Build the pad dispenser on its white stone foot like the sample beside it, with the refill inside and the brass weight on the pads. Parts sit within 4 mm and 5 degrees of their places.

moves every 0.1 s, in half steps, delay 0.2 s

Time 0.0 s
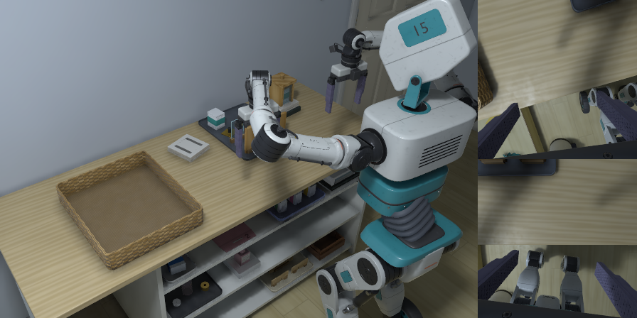C537 R602733641500600500587500549128e672678666 L520744587500600500587500549128e525683512

hold
R500494500 L500494500
R500482500e500482500 L500482500e500482500
R500466500e500464500 L500466500e500464500
R500454500e500456500 L500454500e500456500
R500450500e501456498 L500450500e502454501
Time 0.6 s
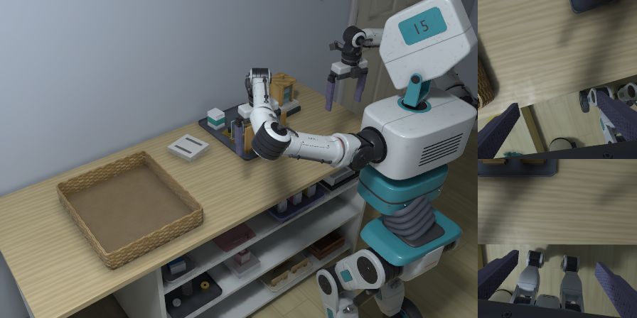C537 R602729641500600500587500549128e672677666 L520741587500600500587500549128e526682512

R500456500e500458500 L500456500e502458501
R500462500e500460500 L500462500e500460500
R500470500e501464503 L500470500e498464499
R500484500e501476503 L500484500e498478499
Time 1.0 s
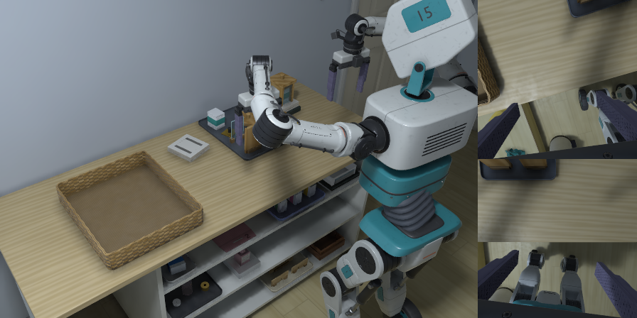C537 R602719641500600500587500549128e672667666 L520731587500600500587500549128e526672512

L500496500
R500500500
hold
hold
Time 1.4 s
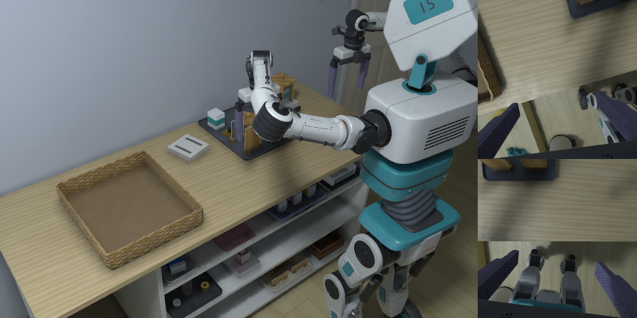C537 R602716641500600500587500549128e672661666 L520728587500600500587500549128e525667512

hold
B500500502
B500500507
B500500514
B500500521
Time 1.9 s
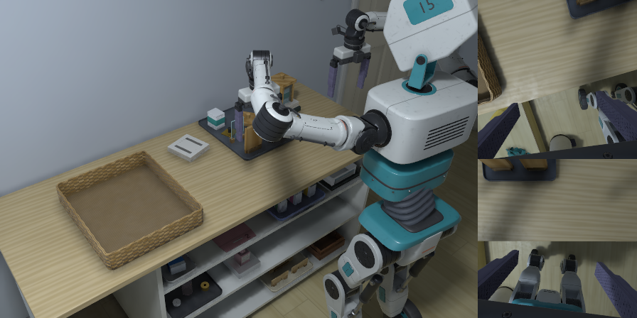C537 R602716641500600500587500549128e672661666 L520728586500600500587500549128e526667512

B500500528
L501500498 B500500534
B500500540
B500500545
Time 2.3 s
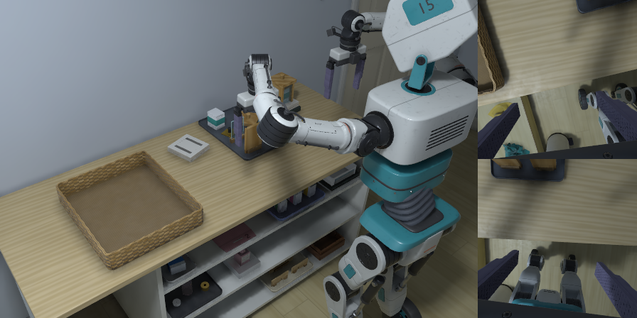C537 R597716638500600500584500555128e665661667 L519728578500600500584500555128e529667504

R498500499 L498500499 B500500551
B500500556
B500500561
L501500498 B500500565
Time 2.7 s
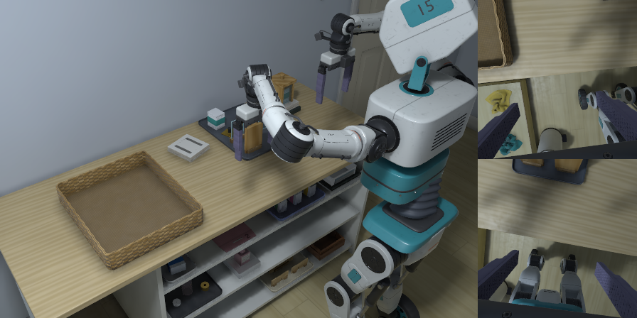C537 R587716630500600500575500566128e650661668 L518728560500600500575500566128e538667488

B500500569
B500500572
B500500575
R501500498 B500500577
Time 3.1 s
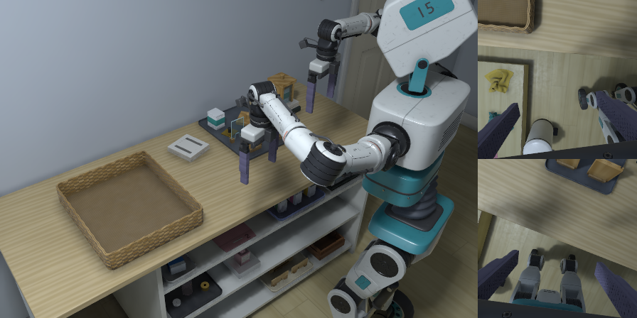C537 R574716616500600500560500580128e628661666 L521728533500600500560500580128e555667466

B500500579
B500500581
B500500582
B500500582
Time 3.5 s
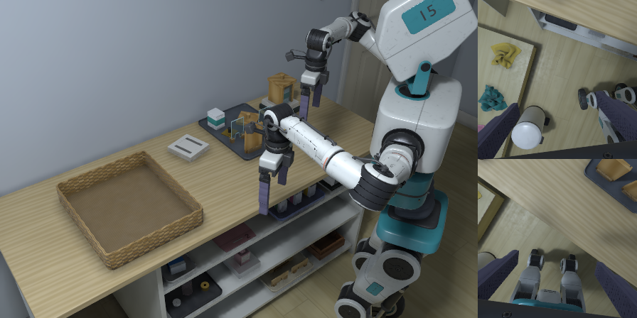C537 R563716596500600500540500592128e603661658 L531728503500600500540500592128e580667447

B500500581
B500500580
B500500579
B500500578
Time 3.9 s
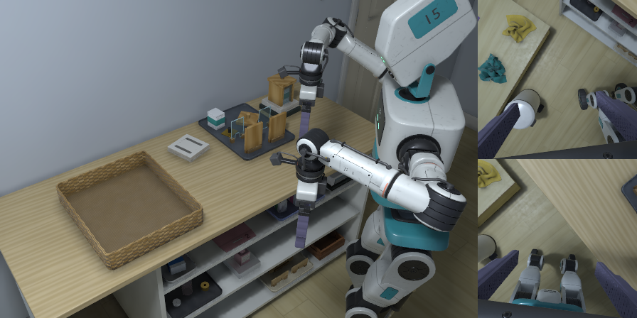C537 R557716573500600500515500599128e580661643 L549728475500600500515500599128e611667433

B500500575
B500500572
B500500569
B500500565
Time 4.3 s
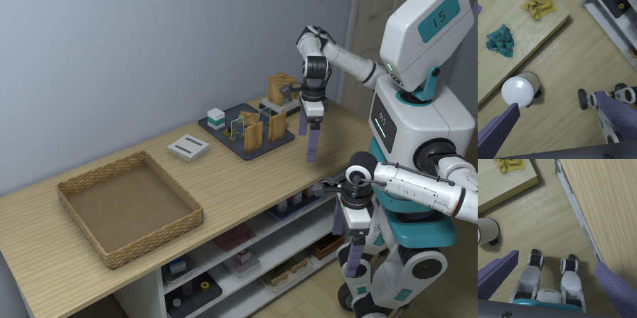C537 R557716550500600500491500600128e562661624 L573728453500600500491500600128e643667427

B500500560
B500500555
B500500550
B500500545
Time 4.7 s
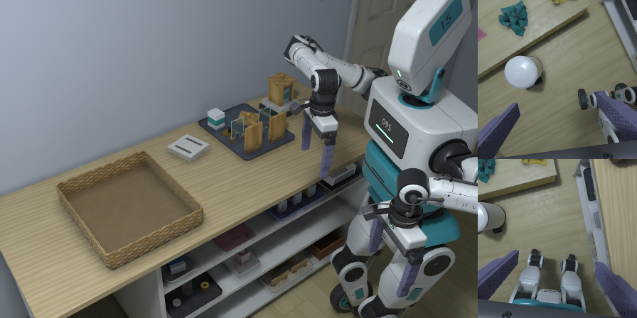C537 R561716531500600500471500596128e551661605 L596728440500600500471500596128e671667429

B500500539
R499500502 L497500501 B500500533
B500500527
B500500520
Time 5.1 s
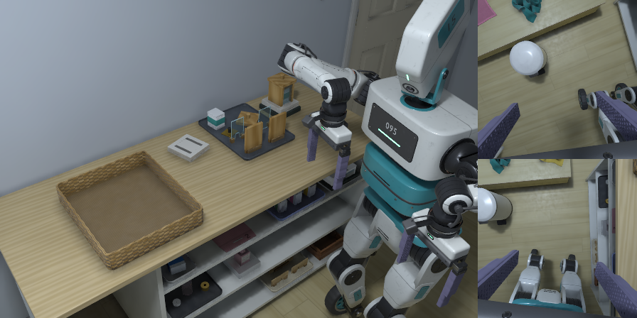C537 R566716519500600500457500590128e546661590 L614728434500600500457500590128e689667433

B500500514
R497500501 B500500507
B503500499
B512500487
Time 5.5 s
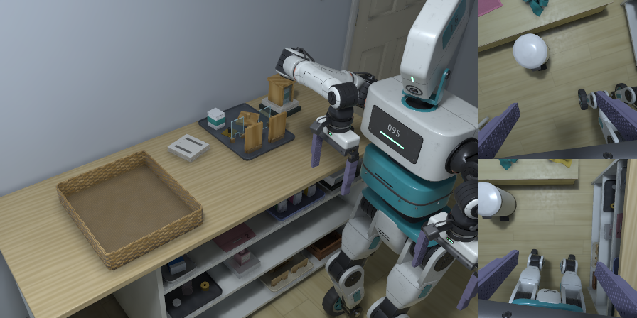C537 R569716514500600500451500587128e544661583 L622728432500600500451500587128e697667436

R498500499 B525499475
L492502499 B538499463
B548498453
B555497445
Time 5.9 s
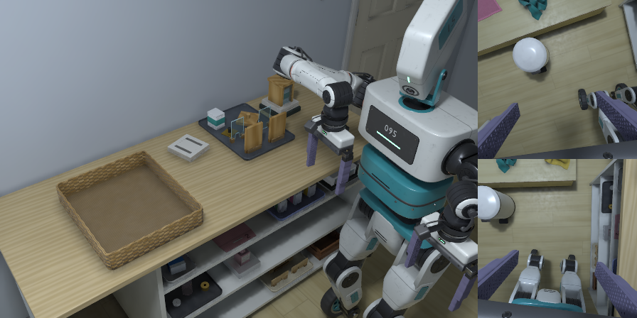C537 R563715514499600500454500589128e540661585 L614728430500600500454500589128e688667432

B560497440
R499500504 B561497438
B559497440
B555497445
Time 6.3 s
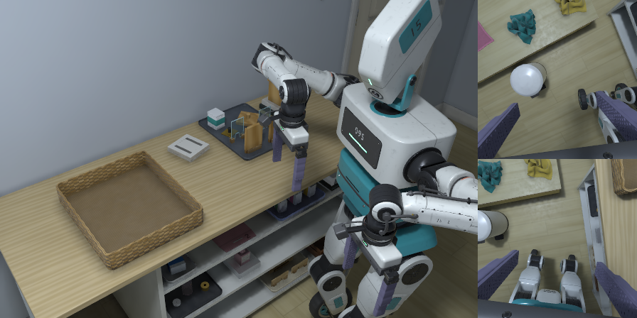C537 R534716519500600500470500595128e524661593 L570728428500600500470500595128e644666418

B548497452
R503500499 B538498461
B526499473
B513500486
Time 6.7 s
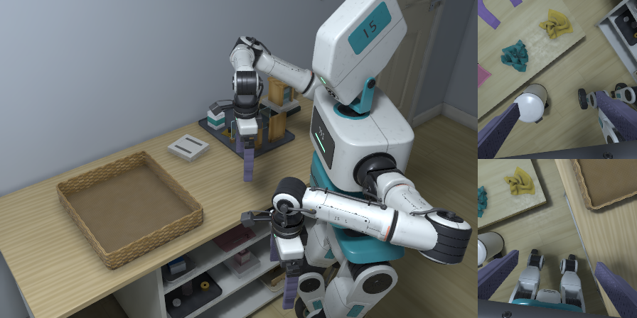C537 R506716530500600500487500599128e509662604 L525728434501600500487500599128e597666411

R505498498 L507498498
hold
hold
hold
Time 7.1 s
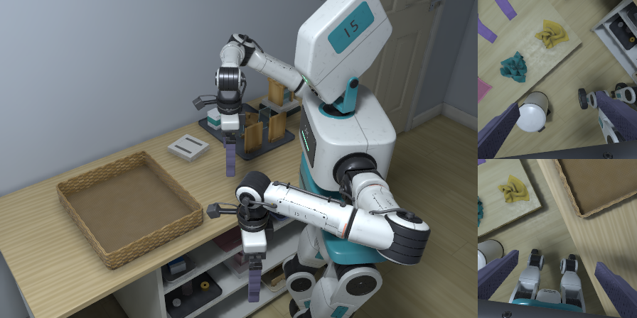C537 R498716534500600500492500600128e504662608 L512728437501600500492500600128e582666410

hold
R498498506500504500500
R494498517500508500500
R482502536500518500500
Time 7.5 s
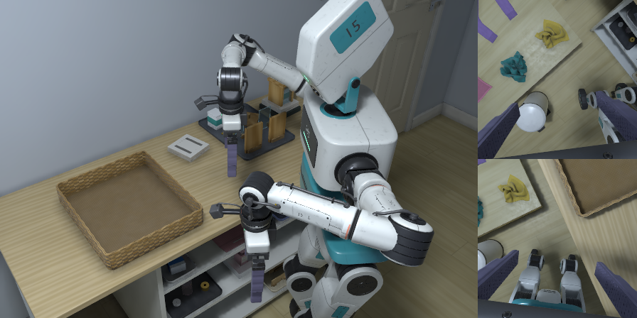C537 R498716534500600500492500600128e505662607 L513728437500600500492500600128e583667410

R472508556500528500460
R469518576500540500460
R465526592500548500460
R465528598500550500460e521516585
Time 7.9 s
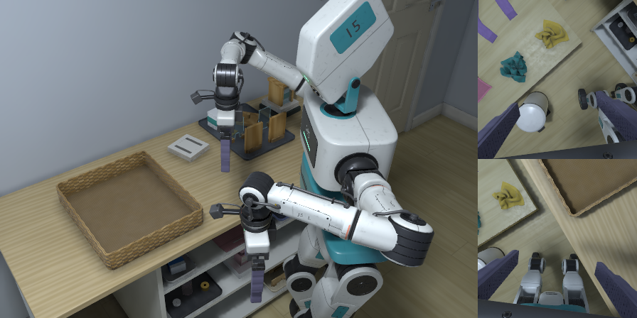C537 R495716541500600500506500600128e505662615 L513728437500600500492500600128e583667410

R469530597500552500460e526518583
R476530598500554500460e532520580
R479530599503554499460e536520576
R485530601503554499471e541522573
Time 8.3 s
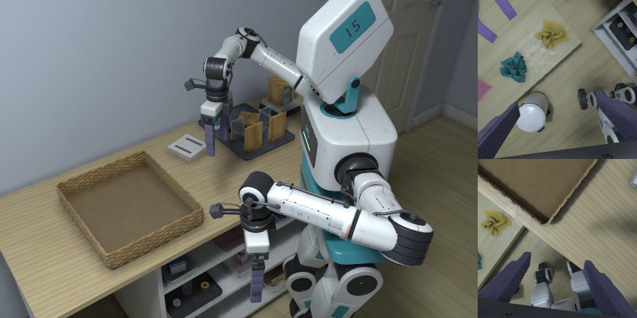C537 R487723562500600499543501590088e510667634 L513728437500600500492500600128e583667410

R492532600502556501500e547526573
R499532598500556500500e552528571
R506532596500554500500
R512532597503554499500
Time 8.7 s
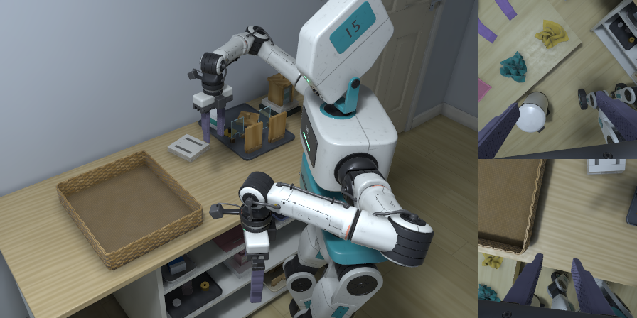C537 R484730585500600500577500564048e519672651 L513728437500600500492500600128e583667410

R517532596503556499500
R524532595500556500500
R531532593500554500500
R538530591503554499500
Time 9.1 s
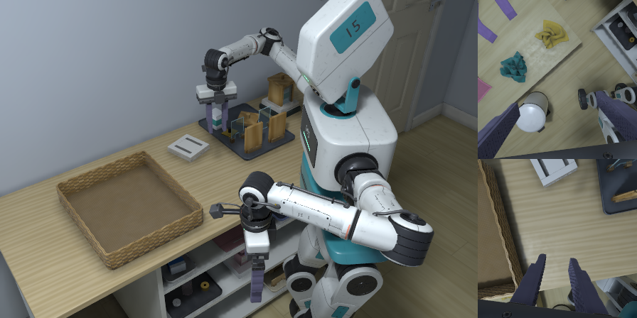C537 R486737607500600499597500525038e533680665 L513728437500600500492500600128e583667410

R542530591503556499500
R548532589501554498500
R553532586501554498500
R559530582502554501500
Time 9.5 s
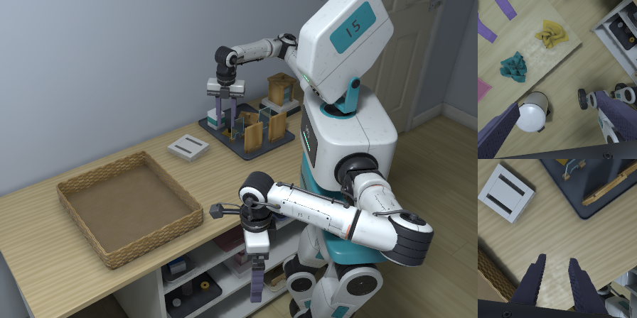C537 R495744627500600499598500482038e551690676 L513728437500600500492500600128e583667410

R564530580502552501500e599550505
R565530576501548498500e595554498
R563532571501544498500e592544490
R552534556503536499500e577520489
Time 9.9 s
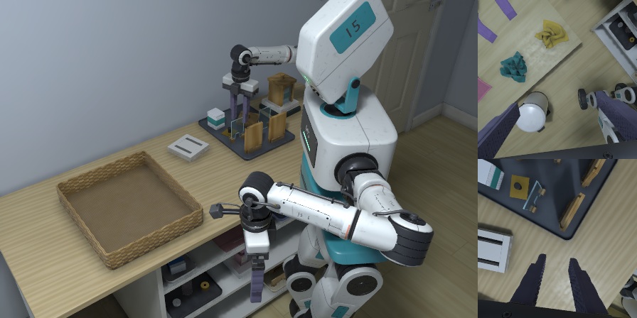C537 R508751646499600499583500444038e574701679 L513728437500600500492500600128e583667410

R539532538503526499500
R522526521501514498500
R509518510500506500500
R503510503
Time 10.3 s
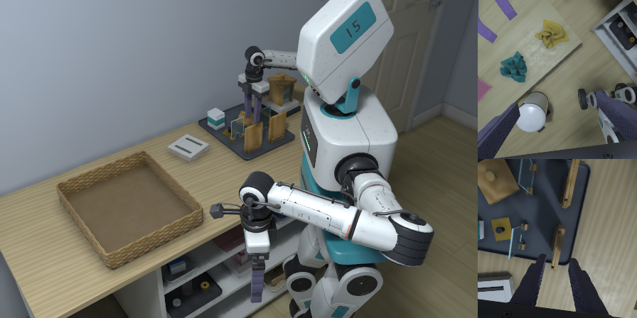C537 R520759659500600500564500423038e591707677 L513728437500600500492500600128e583667410

hold
hold
R500506500
R500516500
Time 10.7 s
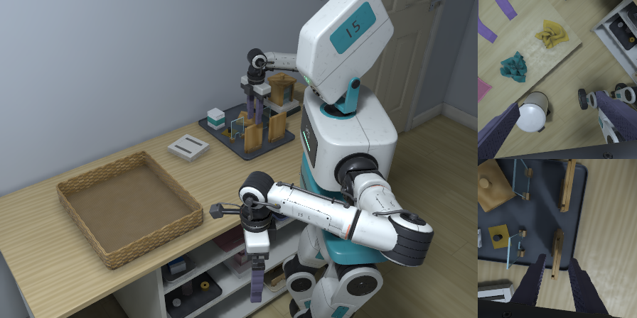C537 R521761660500600500561500421038e593708676 L513728437500600500492500600128e583667410

R500532500
R500546500
R502556501e503502497
R500558500e501502498
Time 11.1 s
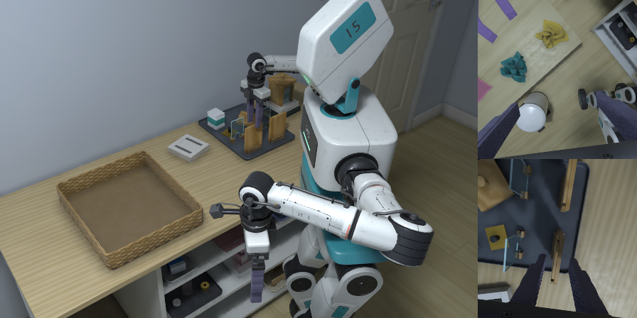C537 R521766660500600500562500421038e594707676 L513728437500600500492500600128e583667410

R498550499
R500540500
R500526500
R500514500
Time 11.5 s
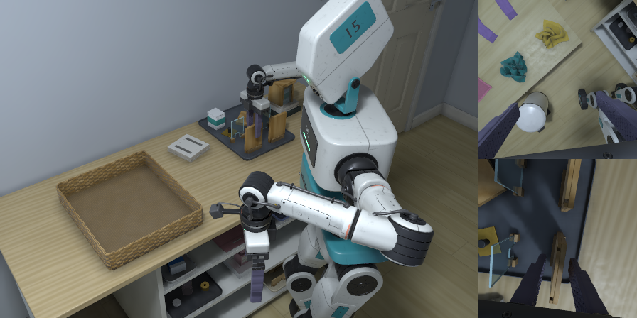C537 R521778660500600500562500421038e594707676 L513728437500600500492500600128e583667410

hold
hold
R500500500500500500462
hold
hold
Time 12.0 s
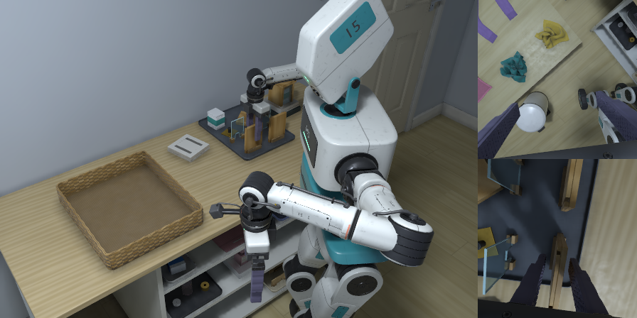C537 R521781660500600500562500421038e594707676 L513728437500600500492500600128e583667410

hold
hold
hold
hold
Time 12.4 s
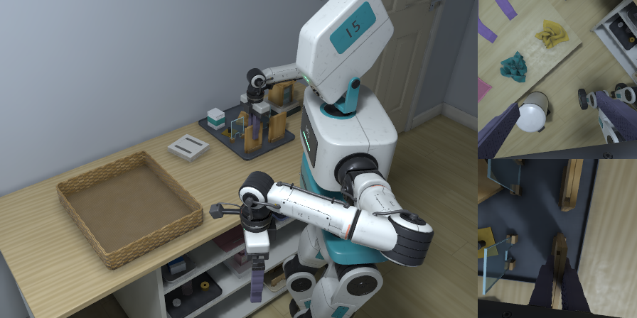C537 R521781660500600500562500421012e594707676 L513728437500600500492500600128e583667410

hold
R500490500
R500478500
R498460499e496508499
R494444500500502500500e489506500
R477440498500510500500e474496507
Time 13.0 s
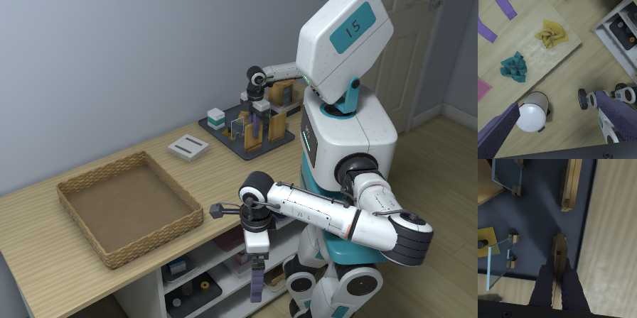C537 R521778660500600500562500421012e594707676 L513728437500600500492500600128e583667410

R459448495501520498500e452488514
R434466492501534498500
R414482489500544500500
R402492486500550500500
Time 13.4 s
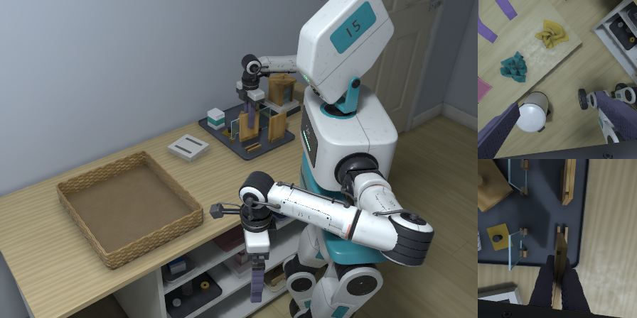C537 R514766659501600500552499415012e588706677 L513728437500600500492500600128e583667410

R395498488501554503500
R394498487501556503500
R394498487501554503500
R394498487501554503500e402464471
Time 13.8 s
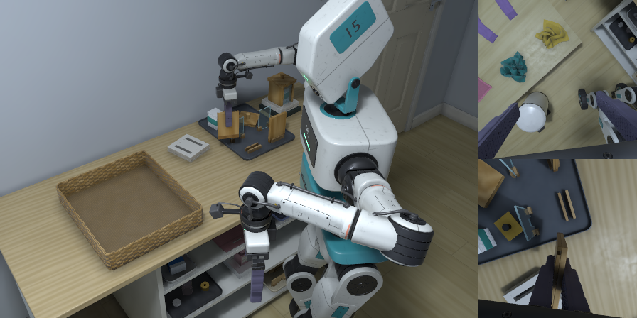C537 R492764657501600500515500401012e566698679 L513728437500600500492500600128e583667410

R394498487501554503500e400470464
R395496490501554503500e403478457
R400502488501554503500e410484451
R412508490501546503500
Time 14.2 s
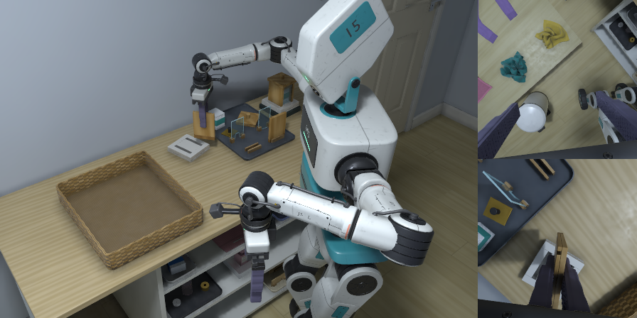C537 R468764653501600500473500404012e543690673 L513728437500600500492500600128e583667410

R432516493501536503500
R456524498501522503500
R478524500500512500500
R491518501
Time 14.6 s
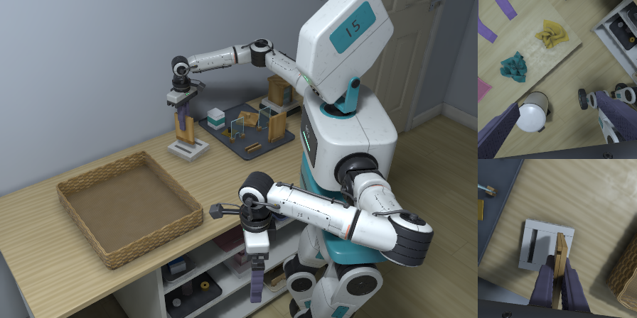C537 R450766651500600500444500417012e525689662 L513728437500600500492500600128e583667410

R497510501
hold
hold
hold
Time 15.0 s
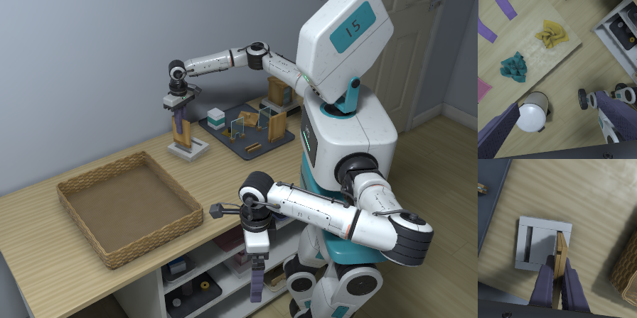C537 R449770651500600500441500419012e522690659 L513728437500600500492500600128e583667410

hold
hold
R502500501
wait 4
R500502500
R500506500
R500510500
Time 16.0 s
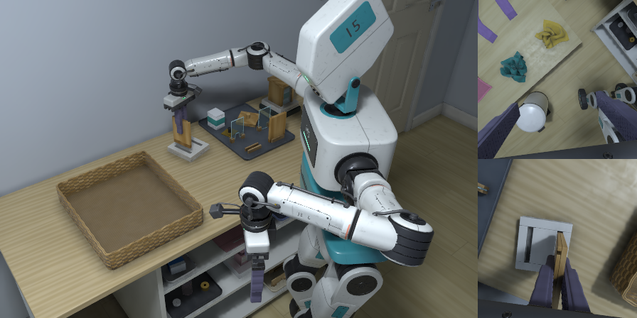C537 R449770651500600500441500419012e522690660 L513728437500600500492500600128e583667410

R500510500
R500510500
R500510500
R500510500
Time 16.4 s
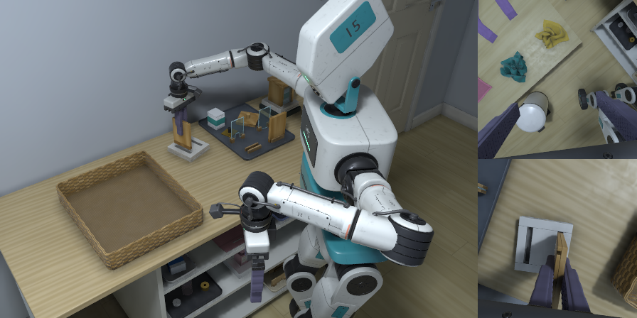C537 R449772651501600500441500419012e522691659 L513728437500600500492500600128e583667410

R500510500
R500512500
R500512500
R498510499
